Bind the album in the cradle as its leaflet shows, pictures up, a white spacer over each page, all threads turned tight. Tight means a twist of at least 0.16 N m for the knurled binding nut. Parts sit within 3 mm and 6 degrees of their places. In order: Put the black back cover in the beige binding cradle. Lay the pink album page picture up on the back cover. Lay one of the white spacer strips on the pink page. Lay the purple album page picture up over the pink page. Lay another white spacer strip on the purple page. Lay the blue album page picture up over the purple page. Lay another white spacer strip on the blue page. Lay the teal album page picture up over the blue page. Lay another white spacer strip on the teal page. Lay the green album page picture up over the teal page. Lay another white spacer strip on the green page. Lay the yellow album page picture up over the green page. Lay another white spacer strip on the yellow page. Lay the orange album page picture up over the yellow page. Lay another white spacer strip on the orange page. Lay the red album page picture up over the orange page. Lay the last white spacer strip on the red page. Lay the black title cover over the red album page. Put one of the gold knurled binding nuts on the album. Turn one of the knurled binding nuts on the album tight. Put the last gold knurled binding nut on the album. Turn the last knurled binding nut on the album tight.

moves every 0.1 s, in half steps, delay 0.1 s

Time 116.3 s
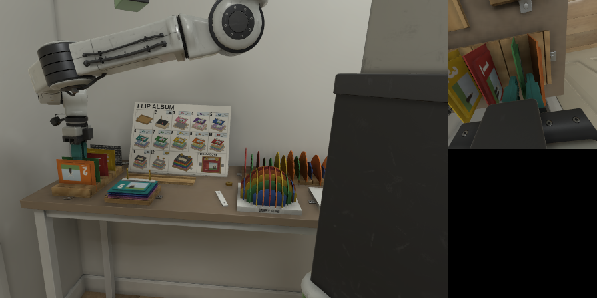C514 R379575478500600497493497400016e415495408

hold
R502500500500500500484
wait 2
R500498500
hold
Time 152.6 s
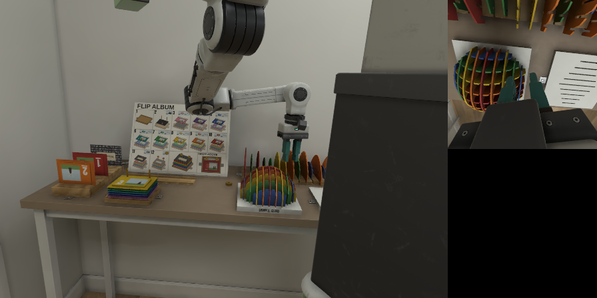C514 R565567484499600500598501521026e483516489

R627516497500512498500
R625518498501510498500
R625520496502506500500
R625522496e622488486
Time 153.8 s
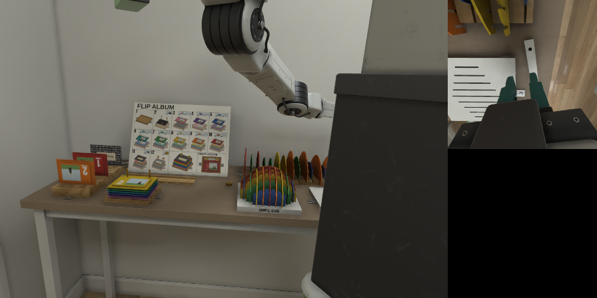C514 R639585480498600499599502512026e559511474

R508524506
hold
hold
hold
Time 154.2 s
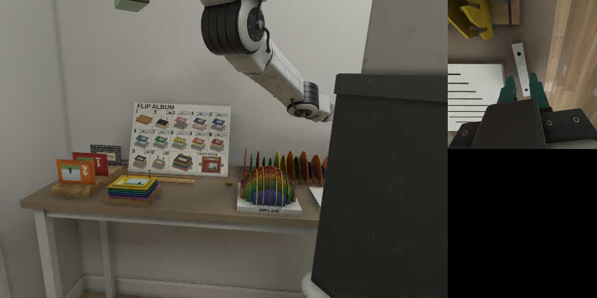C514 R643591480499600500599501512026e563512470

hold
R502520501
R502538501
R500538500
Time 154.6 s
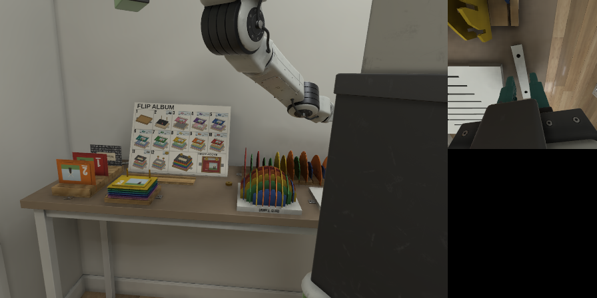C514 R643593480499600500599501512026e564512470

R500522500
R500510500
hold
hold
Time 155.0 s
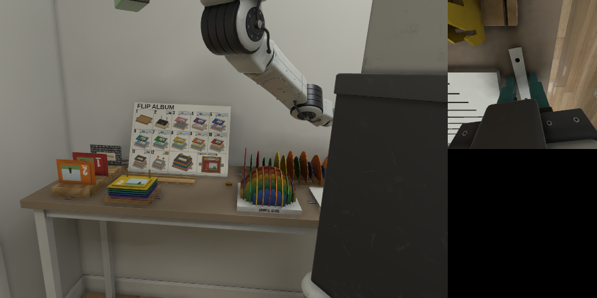C514 R643598480499600500599501512026e566514467

R500500500500500498484
hold
hold
hold
hold
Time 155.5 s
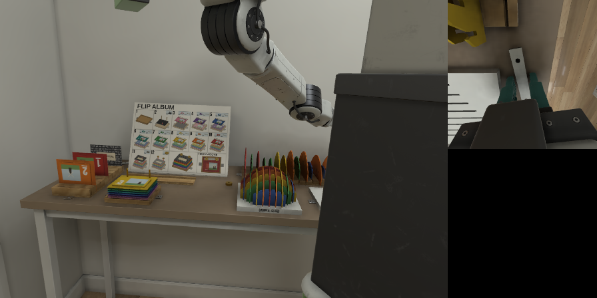C514 R643598480500600500599500512024e565514467

hold
hold
R500500500500500500493
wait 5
R500492500
R500484500
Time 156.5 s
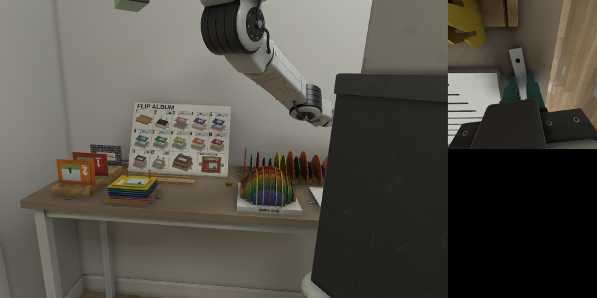C514 R643598480500600500599500512017e565514467

R500474500
R498468499
R492462500e483486525
R480458501
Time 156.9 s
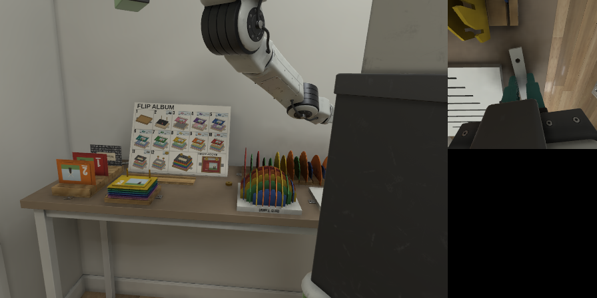C514 R643592480501600500599499512017e563513469

R457454500500504502500
R432450500500508502500
R408448502500514500500
R391450502498520500500
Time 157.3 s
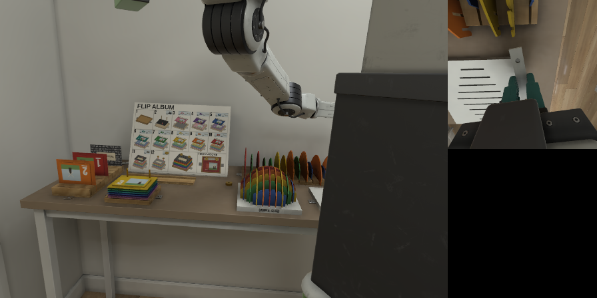C514 R632582481501600501600499508017e552513479

R381456501499526502500e385506551
R378460499499528502500e385500543
R376464500499526502500e383498535
R374468500499526502500e383500525
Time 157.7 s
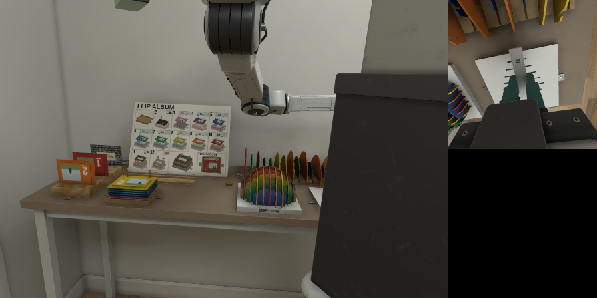C514 R608573481501600501599499490017e528514489

R374470500499528502500e383496517
R374472500499528502500e381490511
R374476500499528502500e379488503
R374478500499528502500e377486495
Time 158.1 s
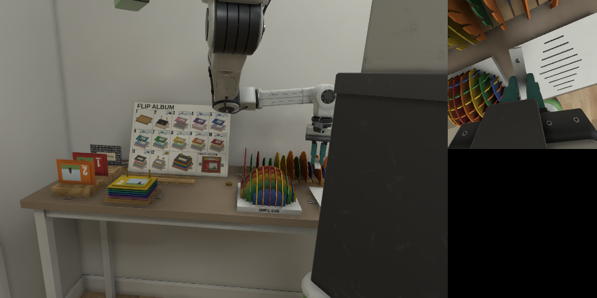C514 R582567480501600500596500471017e503514493

R374478500499528502500e377480487
R374478500499528502500e373476478
R372482501500528500500e370470466
R372484501500528500500e368464456
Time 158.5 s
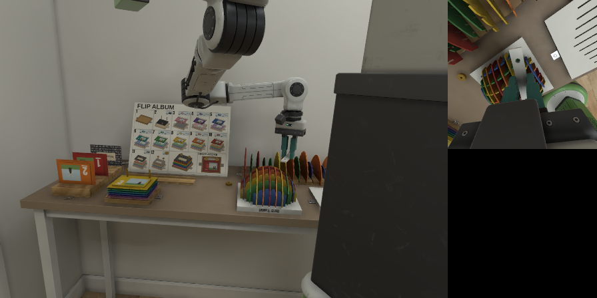C514 R556563480500600500588500452017e477510490

R372486501498528500500e371458445
R374486500499530502500
R374488498500530502500
R374490498500528500500
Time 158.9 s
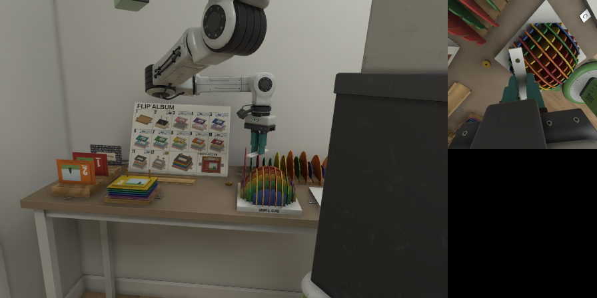C514 R529560480500600500576500435017e450502479

R372492499498528500500
R374494498498530500500e403440390
R374494498500530502500e414436385
R374496498500530502500e430440383
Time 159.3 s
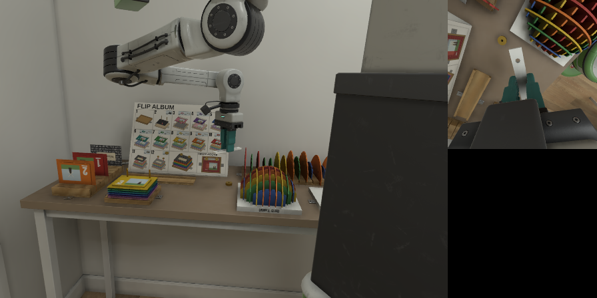C514 R503558480500600499561499421017e427491457

R374500498500532500500e445458376
R374502498500532500500e457484368
R372506499500532500500e471510367
R374510498500532502500e483512381
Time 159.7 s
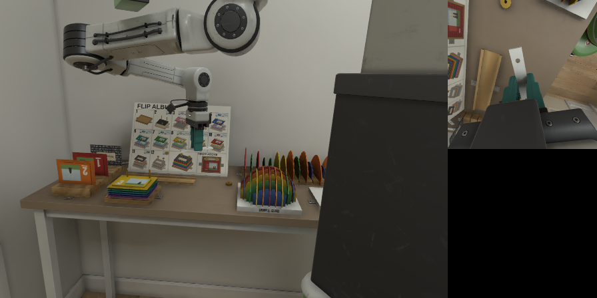C514 R476559479500600500542500409017e415482431

R373514496500534502500e494518394
R375518496500536502500e501518411
R377526495500536500500e502504432
R382534498500538500500
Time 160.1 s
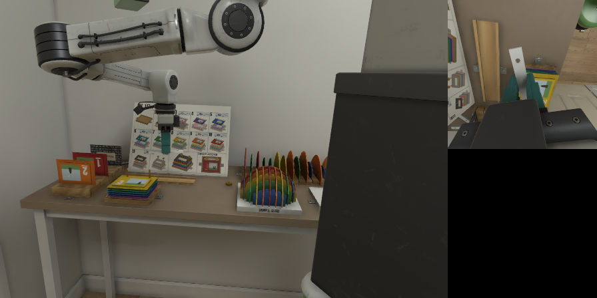C514 R450562478500600500518500402017e413486408

R401542498500536502500
R425548496500530502500
R454546499502520501500
R477538499
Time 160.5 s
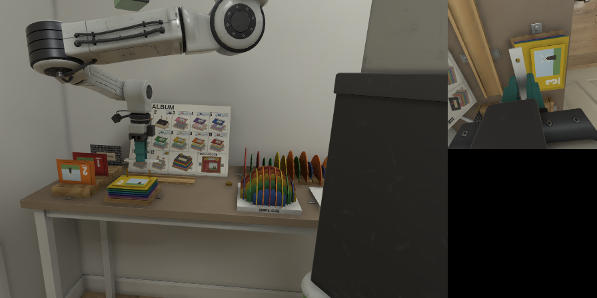C514 R432570478500600499497499400017e413487401

R492522500500504500500
hold
R500500500500500500500
hold
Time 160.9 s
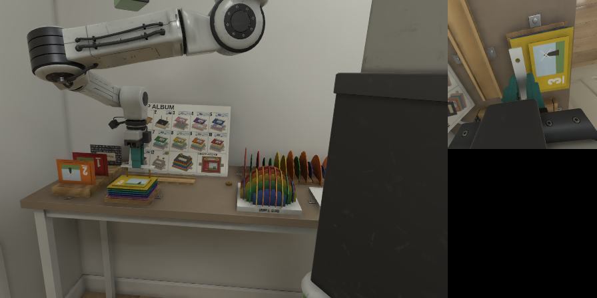C514 R429575477500600500493500400017e414490401

hold
R502500500
R502502500
R500506500
R500510500
R500510500
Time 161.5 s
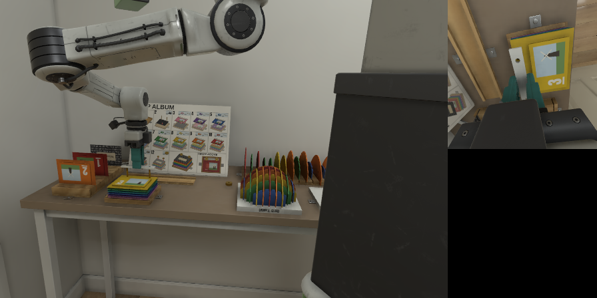C514 R429576477500600500493500400017e414490401

R500510500
R500512502
R502512501
R502512500
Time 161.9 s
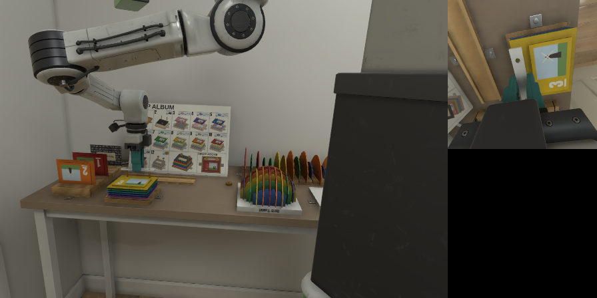C514 R429578477500600500493500400017e414492401

R500510500
R500512500
R500512500
R500512498
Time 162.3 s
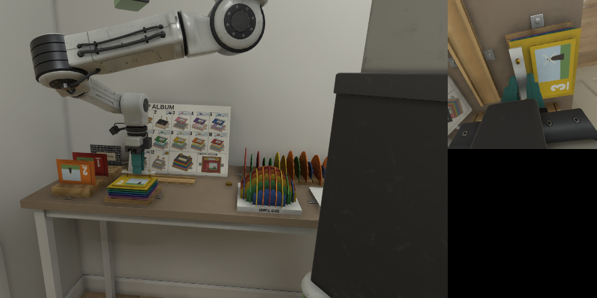C514 R429581478500600500493500400017e415493401

R500510498
R500508500
hold
R500502500
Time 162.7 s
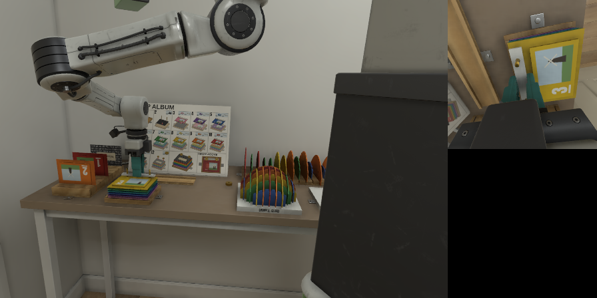C514 R429583477500600500493500400017e415495402

hold
hold
R500498500500500500510
R502498500500500500509
hold
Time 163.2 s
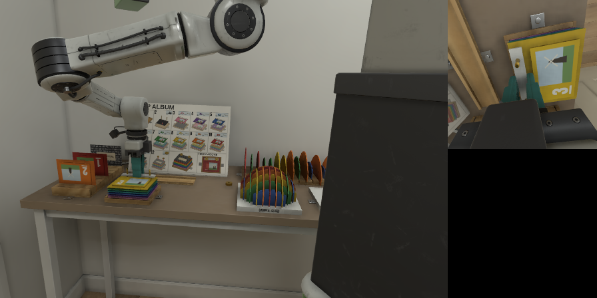C514 R429583477500600500493500400017e415495402

R500500500
hold
R500494500
R500486500
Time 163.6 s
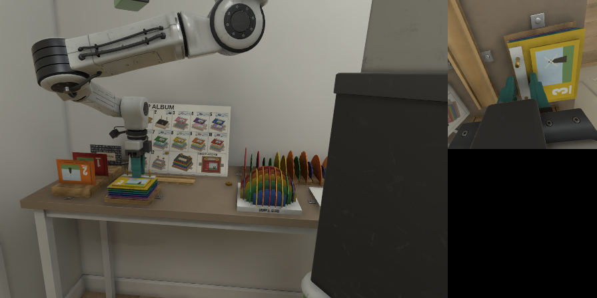C514 R429583477500600500493500400026e415495402

R500476500
R502470500e494476499
R500464500
R500464500
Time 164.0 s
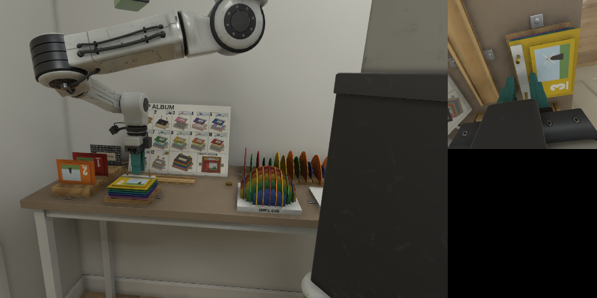C514 R429579477500600500493500400026e414492401

R500474500
hold
hold
hold
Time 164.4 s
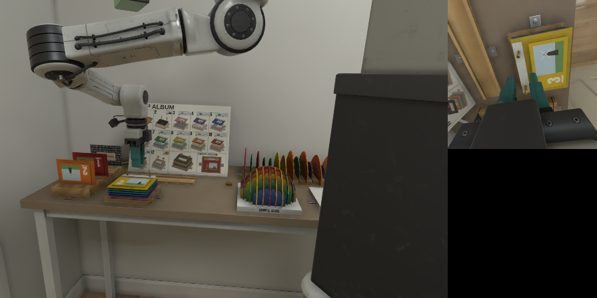C514 R429574477500600500493500400026e414489401

R496488499500500500490
R487474499
R466466496
R443466495
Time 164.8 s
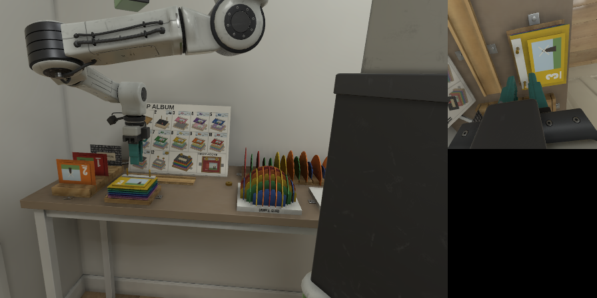C514 R427571477500600500493500400018e414487400

R418470493e504502474
R403474491e505510478
R394478487498500500500
R393476485
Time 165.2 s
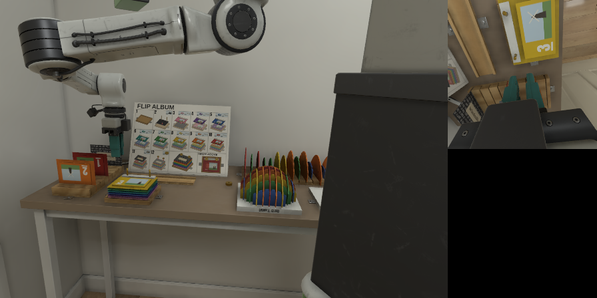C514 R410565476500600500493500400016e414486396

R393474485498500500500
R397474484498498500500e499502506
R408482486e500510510
R424492486
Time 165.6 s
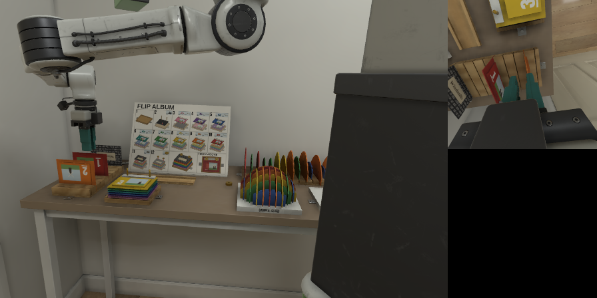C514 R388560472501600498494498400016e414485396

R450506490499500502500
R476518494
R493516498
hold
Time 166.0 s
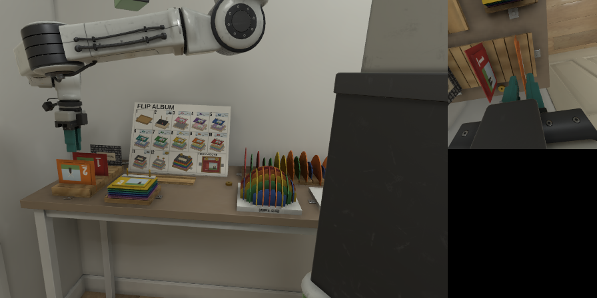C514 R379562470500600498494498400016e414487399

R500500500
hold
hold
R500524500
R498546500
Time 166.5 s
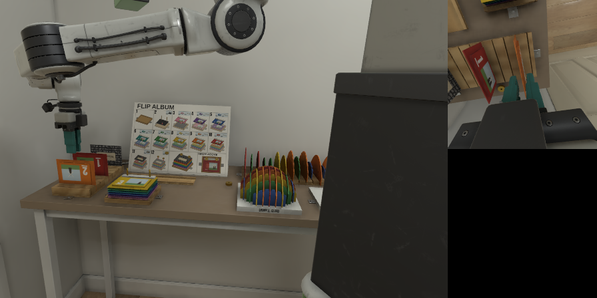C514 R378562470499600498494498400016e414487399

R500556500
R500548500500502500500
R500538500
R500526500
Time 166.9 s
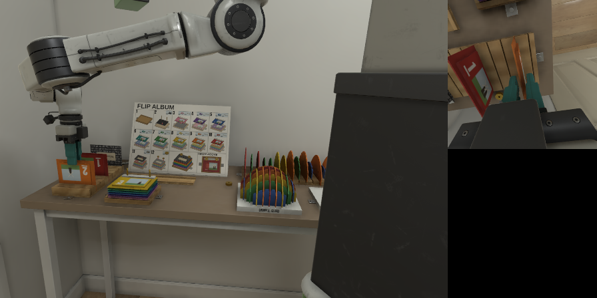C514 R378572470500600498493498400016e415493400

R500514500
hold
hold
R502498500500500500484
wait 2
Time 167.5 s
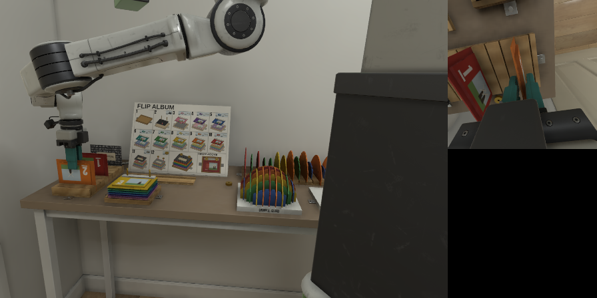C514 R378576470500600498493498400016e415496401

hold
hold
hold
hold
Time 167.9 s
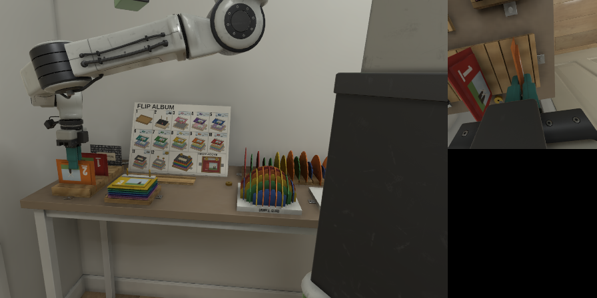C514 R378576470500600497493497400007e415496401

hold
R500490502
R500480502e495484497
R500462502e494474493
R500450500502498500500e495472487
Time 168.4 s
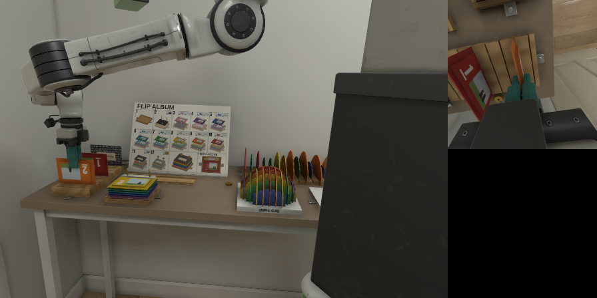C514 R378574470500600497493497400007e415494401

R502444501510488500500e498478474
R504446501518474498500
R510446500523456494500
R516448498529440491500
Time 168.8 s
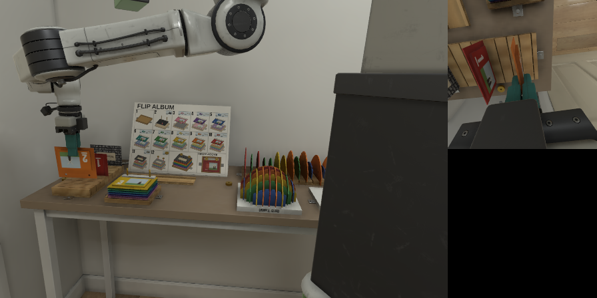C514 R379563471500600503502503400007e415489396

R524456496534432486500e523518424
R528464495534428481500
R533474494535428475500
R535480493534428471500
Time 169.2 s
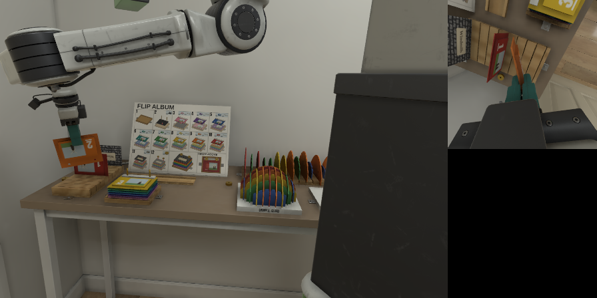C514 R383554470502596526548522415007e419493381

R539486490533430465500
R541490492534432461500e557562439
R543496491533434457500e564566443
R545498489532438453500e570570452
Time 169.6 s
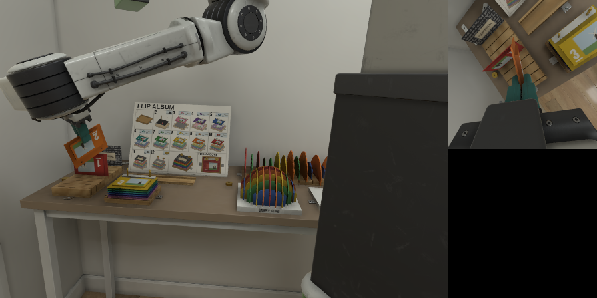C514 R391551468504586551587522456007e430505367

R549502488533442449500e579576460
R550504488532444445500
R551508489531448443500
R553510489530452439500
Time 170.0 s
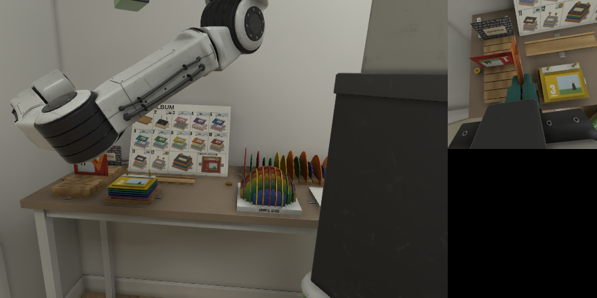C514 R401551466505570571600492501007e446521358

R554514487529456435500e603574491
R554520487529458433500e605568499
R554524487530464431500e607566509
R555528489530468429500e607562517
